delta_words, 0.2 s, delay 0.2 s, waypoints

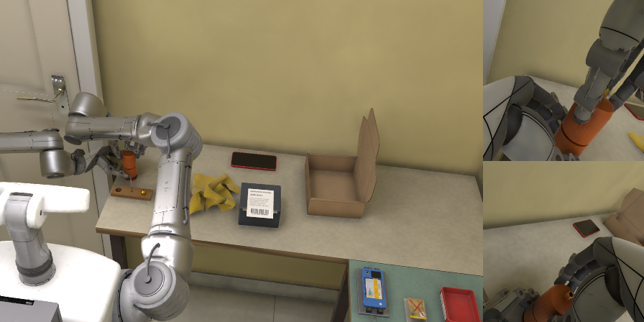R -279 1142 1339, 0 100 1, 93 0 36, 35, tips 14 25 134, 26 76 136, 7 76 136, -11 47 60. L -285 1208 1342, 87 49 -7, -9 1 -100, 34, tips 14 -25 134, 26 -75 135, 7 -75 135, -11 -47 60. Base. Camera 1241, 4 65 76, 100 -6 0

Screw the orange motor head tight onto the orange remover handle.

R right 0 ccw 3t500499500i500501500m500501500r500500500 L down 10 away 1 tipleft 1 close 15t505458483i497522493m499522491r500500500 B500500500
